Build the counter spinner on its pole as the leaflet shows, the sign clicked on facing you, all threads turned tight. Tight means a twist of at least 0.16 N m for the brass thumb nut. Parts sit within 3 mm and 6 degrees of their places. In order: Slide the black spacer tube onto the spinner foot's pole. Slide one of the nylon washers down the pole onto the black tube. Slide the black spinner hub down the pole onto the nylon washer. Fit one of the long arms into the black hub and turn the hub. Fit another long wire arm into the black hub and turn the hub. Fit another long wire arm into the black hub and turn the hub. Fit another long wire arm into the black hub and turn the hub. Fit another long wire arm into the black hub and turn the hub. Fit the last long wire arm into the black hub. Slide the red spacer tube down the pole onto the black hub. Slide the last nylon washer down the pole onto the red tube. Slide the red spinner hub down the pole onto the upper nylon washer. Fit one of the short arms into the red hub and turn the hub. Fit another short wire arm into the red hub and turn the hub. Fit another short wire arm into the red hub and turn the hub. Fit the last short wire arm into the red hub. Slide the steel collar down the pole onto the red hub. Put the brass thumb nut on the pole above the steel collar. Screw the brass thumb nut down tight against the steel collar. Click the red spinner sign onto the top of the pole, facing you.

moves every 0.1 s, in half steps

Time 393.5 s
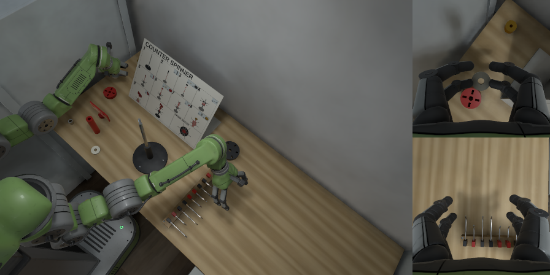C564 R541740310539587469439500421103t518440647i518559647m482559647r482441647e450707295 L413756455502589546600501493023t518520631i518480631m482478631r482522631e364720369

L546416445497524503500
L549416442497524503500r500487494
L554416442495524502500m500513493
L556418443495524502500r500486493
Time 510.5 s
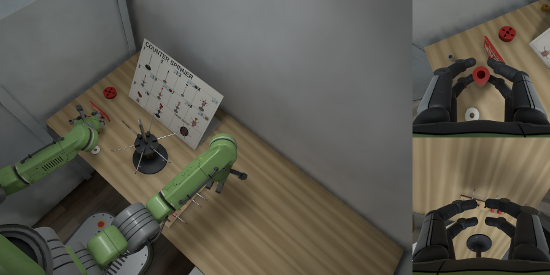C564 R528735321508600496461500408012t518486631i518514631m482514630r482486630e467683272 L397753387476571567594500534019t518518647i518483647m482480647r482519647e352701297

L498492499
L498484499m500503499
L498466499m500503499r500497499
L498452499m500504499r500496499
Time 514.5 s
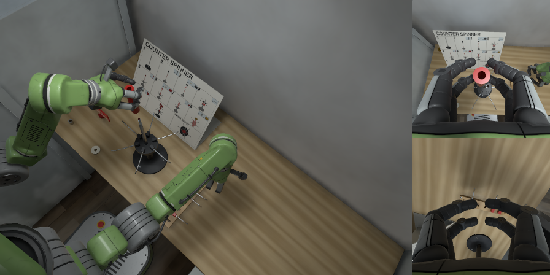C564 R528735321508600496461500408012t518486631i518514631m482514630r482486630e466683272 L458662363546570554576500436020t518518647i518482647m482482646r482519647e380674309

L499500491m500508498
L505500483
L508502475r500491498
L511504472m500509497
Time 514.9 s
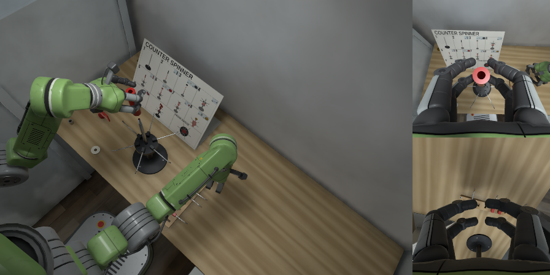C564 R528735321508600496461500408012t518486631i518514631m482514630r482486630e466683272 L459663360546570554577500436020t518518647i518482647m482481647r482519647e380675308

L507508477
L503510488
L498514495
L496518498
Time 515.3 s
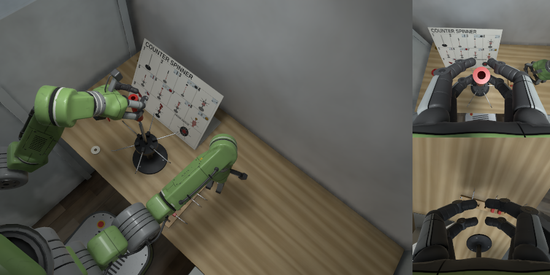C564 R528735321508600496461500408012t518486631i518514631m482514630r482486630e466683272 L461665357546570554577500436020t518518647i518482647m482481647r482518647e380676307

L496526498r500491497
L496532500
L496534498
L498532499
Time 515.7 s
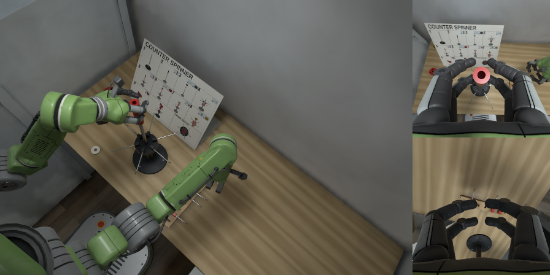C564 R528735321508600496461500408012t518486631i518514631m482514630r482486630e466683272 L461672357546570554577500436020t518518647i518482647m482481647r482518647e377680306

L498522499m500510497
L496514498
hold
hold
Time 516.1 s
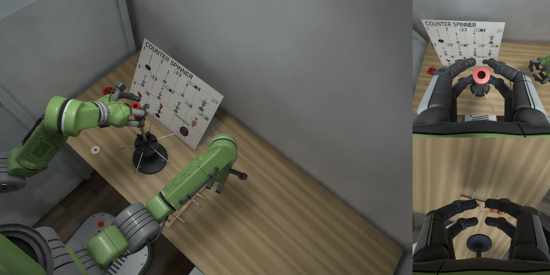C564 R528735321508600496461500408012t518486631i518514631m482514630r482486630e466683272 L461675357546570554576500436020t518518647i518482647m482481647r482518647e376682306

hold
Lr500491496
Lm500510496
hold
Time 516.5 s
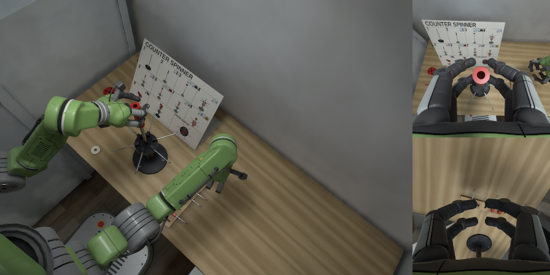C564 R528735321508600496461500408012t518486631i518514631m482514630r482486630e466683272 L461675357546570554576500436020t518518647i518482647m482482647r482518646e376682306

hold
L496512500
L496530500
L496556498r500490497
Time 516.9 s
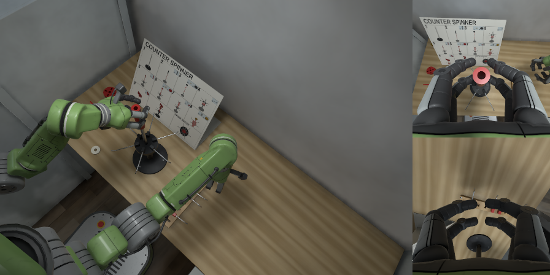C564 R528735321508600496461500408012t518486631i518514631m482514630r482486630e466683272 L461680357546570554576500436020t518518647i518482647m482482646r482519646e375683306

L496576498m500510497
L496590498
L496596498
L496594498
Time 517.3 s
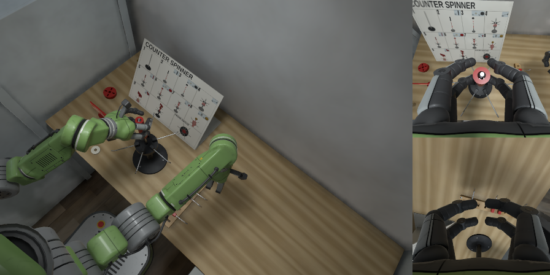C564 R528735321508600496461500408012t518486631i518514631m482514630r482486630e466683272 L461699357546570554577500436020t518518647i518482647m482482646r482519646e368691303

L496586498
L496568498r500490498
L496548498
L496526498r500489497
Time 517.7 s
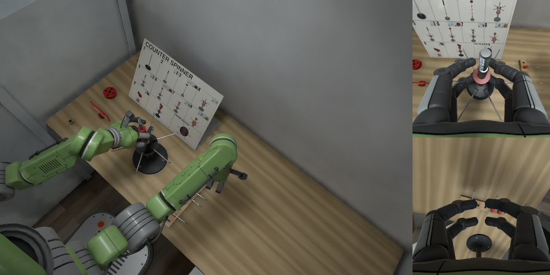C564 R528735321508600496461500408012t518486631i518514631m482514630r482486630e467683272 L460712357546570554577500436020t518518647i518482647m482482647r482519647e363695302

L498512499r500489497
hold
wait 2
Lt500503501i500497501m500497501r500502501
Lt500516504i500484504m500484504r500516504
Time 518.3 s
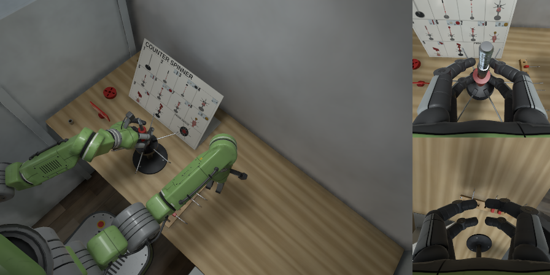C564 R528735321508600496461500408012t518486631i518514631m482514630r482486630e467683272 L461713357546570554576500436023t518520647i518481647m482480647r482520648e362696302

Lt500535505i500464505m500464505r500536504
Lt500544501i500452500m500452500r500548500
Lt500539497i500458496m500459496r500541496
Lt500525495
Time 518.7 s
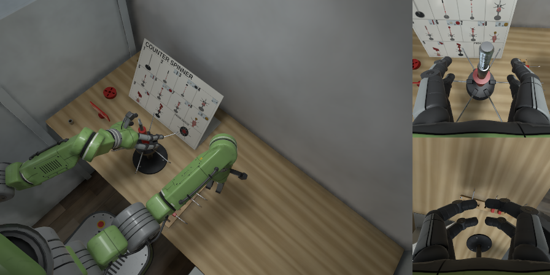C564 R528735321508600496461500408012t518486631i518514631m482514630r482486630e467683272 L461713357546570554576500436119t518568649i518433649m482433649r482567649e362696302

Lt500512496
Lr500504498
hold
L495498496t500493500i500505500m500505500r500495500
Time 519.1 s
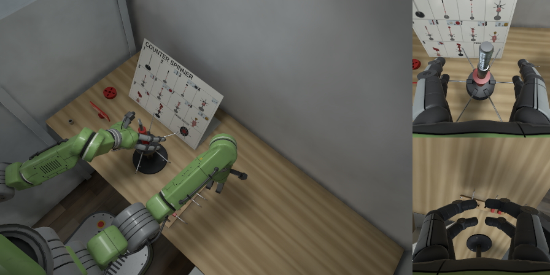C564 R528735321508600496461500408012t518486631i518514631m482514630r482486630e467683272 L461713357546570554576500436126t518575646i518426647m482427647r482573647e362696302

L490496492t500487500i500511500m500510500r500489500
L483492484t500487500i500511500m500511500r500488500
L476490473t500490499i500510499m500510499r500490499
L469484464t500494500i500510499m500510499r500490499
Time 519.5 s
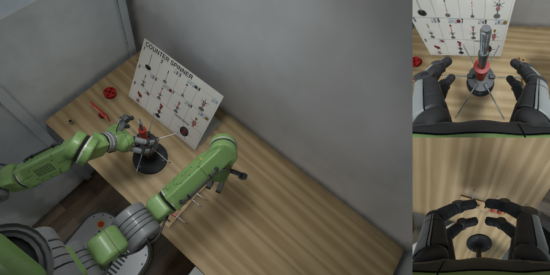C564 R528735321508600496461500408012t518486631i518514631m482514630r482486630e467683272 L457712353546570554576500435103t518559646i518440647m482440647r482559647e359696301

L465478460t500495500i500510500m500510500r500489500
L466464462499496502500t500495500i500511500m500511500r500488500
L473446470497490503500t500494500i500512499m500512499r500487498
L485424483495484502500t500493500i500511496m500511496r500488494
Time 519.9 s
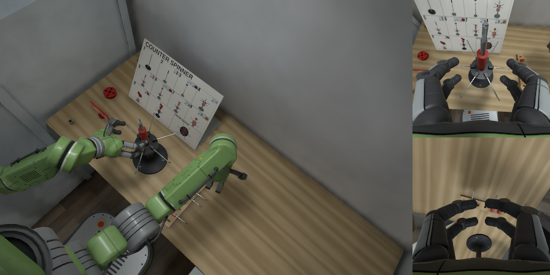C564 R528734321508600496461500408012t518486631i518514631m482514630r482486630e467683272 L451703346543571555579499439083t518553647i518454646m482454646r482545646e355693300

L497406497494478504500t500492500i500512490m500512490r500487488
L499396508491472505500t500492499i500513485m500513485r500488486
L494396515491468505500t500491495i500511488m500511488r500490490
L479416520491464505500t500491491i500503493m500503493r500497494
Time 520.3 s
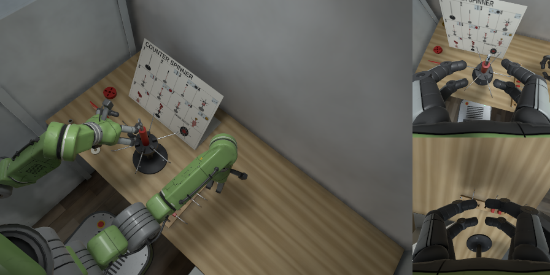C564 R528735321508600496461500408012t518486631i518514631m482514630r482486630e467683272 L450682348529575559590499456057t518542644i518469632m482469632r482530631e369683302

L462450524490460504500t500490489i500503498m500503498r500498499
L447496528490460503500t500489488i500503499m500502499e510480508
L439538529490464503500t500490496i500505499m500505499r500496499
L436570526491468501500t500493502i500515494m500516494r500484494
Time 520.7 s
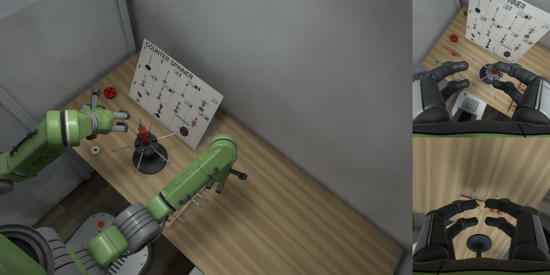C564 R528735321508600496461500408012t518486631i518514631m482514630r482486630e467683272 L440682353514580559598498479042t518530632i518472630m482471631r482529631e371678303

L437588522493474501500t500505503i500501500m500501500r500499500
L440598519493478501500t500502496i500497501r500503501
L445600514494480500500t500500495
L445602512494480500500
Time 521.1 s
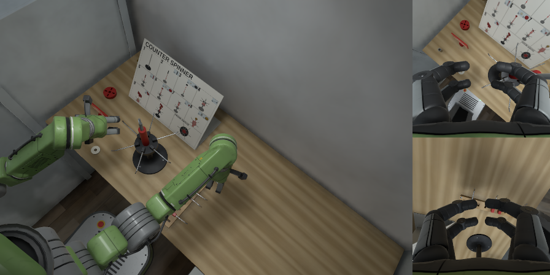C564 R528735321508600496461500408012t518486631i518514631m482514630r482486630e467683272 L426705358503583556600498499041t518529631i518473630m482473630r482527630e361688302

L447602513494480500500t500498499i500506498m500506498r500494498
L448602511494482500500t500489495i500517493m500516493r500484493
L450602512496482500500t500499500i500499501m500498501r500501501
L451604510496482500500
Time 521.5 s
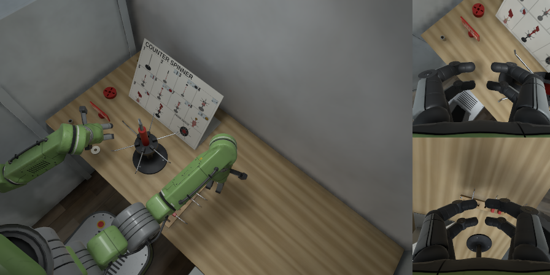C564 R528734321508600496461500408012t518486631i518514631m482514630r482486630e467683272 L415727361495585552599498513028t518524629i518480628m482480628r482520628e352696298

L451606510494482500500m500490504
L451606510494482500500i500495501r500505501
L451604510496482500500t500501500
L453598509497482501500m500499500
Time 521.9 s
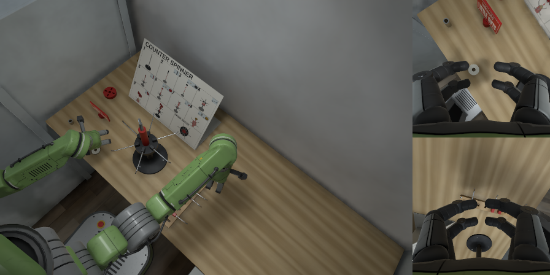C564 R528734321508600496461500408012t518486631i518514631m482514630r482486630e467683272 L405750363488588547597499526040t518528631i518472631m482473631r482528631e347700295

L458588507497484501500
L468570504498488499500
L478546502498492499500
L488524502
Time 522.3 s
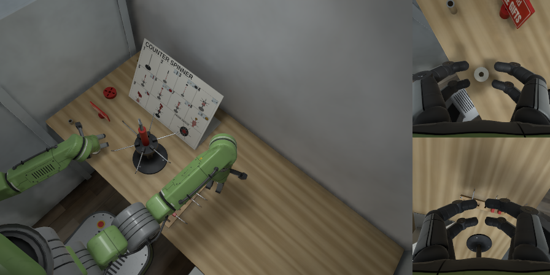C564 R528734321508600496461500408012t518486631i518514631m482514630r482486630e467683272 L399764364484588544594500534040t518528631i518472631m482472631r482528631e345703293

hold
hold
hold
hold
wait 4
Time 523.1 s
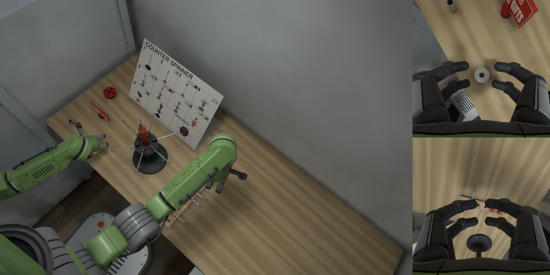C564 R528735321508600496461500408012t518486631i518514631m482514630r482486630e467683272 L399764364484588544594500534040t518528631i518472631m482472631r482528631e345703293

L499508502
L498518504
L497528507
L496532509
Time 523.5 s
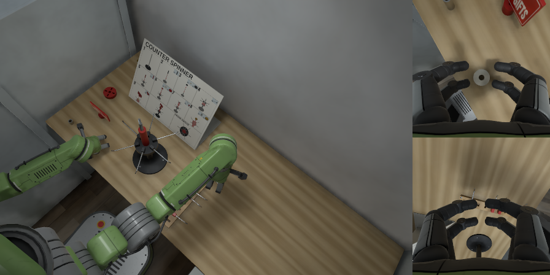C564 R528734321508600496461500408012t518486631i518514631m482514630r482486630e467683272 L399769366484588544594500534040t518528631i518472631m482472631r482528631e346703294

L498530506
L497526501
L498516499
L498510499
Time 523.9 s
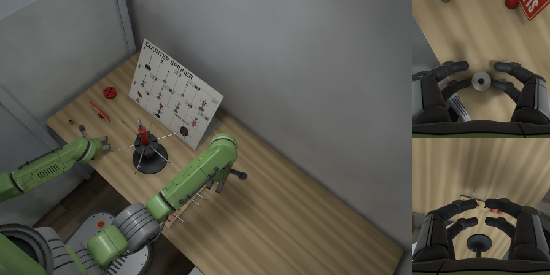C564 R528735321508600496461500408012t518486631i518514631m482514630r482486630e467683272 L399774366484588544594500534040t518528631i518472631m482472631r482528631e347704294

hold
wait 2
Lt500494500i500505500m500505500r500495500
hold
Li500505500m500505500r500495500
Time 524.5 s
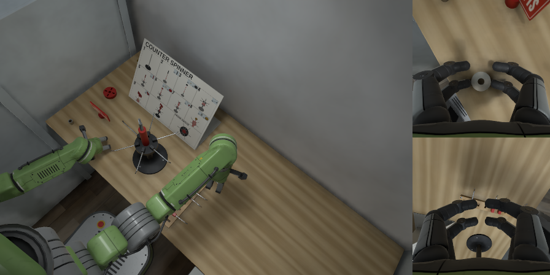C564 R528735321508600496461500408012t518486631i518514631m482514630r482486630e467683272 L399774366484588544594500534033t518524631i518475631m482475631r482525631e347704294

Lt500498500i500505500m500505500r500495500
Lt500499500m500501500r500499500
Lt500498500r500500499
Lt500501499i500502499m500503498r500497498
Lt500499499i500505498m500507497r500493497
